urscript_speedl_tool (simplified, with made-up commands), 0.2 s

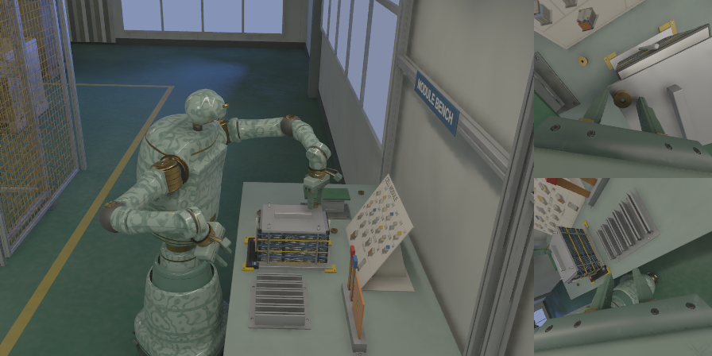R -109 909 1356, 42 81 41, -26 54 -80, 34. L 209 967 1824, 0 100 0, -65 0 -76, 50. Base. Camera 1155, 1 43 90, 100 -2 0

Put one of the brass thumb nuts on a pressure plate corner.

right: speedl(in_tool([0.000, 0.000, 0.000, 0.00, 0.00, 0.00]), a=5)
right: rq_move(177)
left: speedl(in_tool([0.001, -0.004, -0.017, 0.00, 0.00, 0.00]), a=5)
left: rq_move(139)
set_base([0.000, 0.000, 0.00])
